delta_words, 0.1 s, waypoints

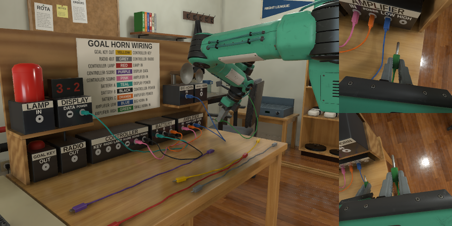R 331 123 1405, -34 87 36, 73 0 69, 14. L 241 276 1287, -39 86 33, 66 1 75, 14. Base. Camera 359, 0 19 98, 100 0 0

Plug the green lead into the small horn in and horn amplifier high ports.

R left 3 down 13 away 22 ccw 5 close 14 L left 36 down 24 away 41 cw 1 close 14 B500500500
